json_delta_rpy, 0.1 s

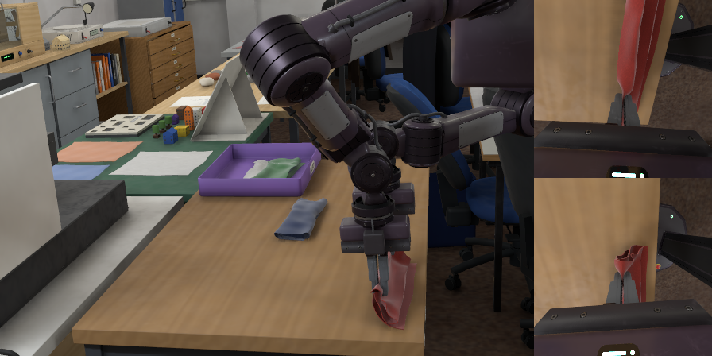R 266 4 50, -5 -1 -100, -98 -21 5, 3. L 232 179 51, -5 -1 -100, -98 -21 5, 3. Base. Camera -110 1341 618, 40 -87 -29, -91 -40 -7

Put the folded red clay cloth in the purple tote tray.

{"right": {"position": {"x": 3.7, "y": -0.1, "z": 4.6}, "rotation": {"roll": 0.5, "pitch": 0.0, "yaw": -0.5}, "grip": 0.00}, "left": {"position": {"x": 4.1, "y": -0.1, "z": 5.6}, "rotation": {"roll": 0.0, "pitch": -0.5, "yaw": -0.5}, "grip": 0.00}}
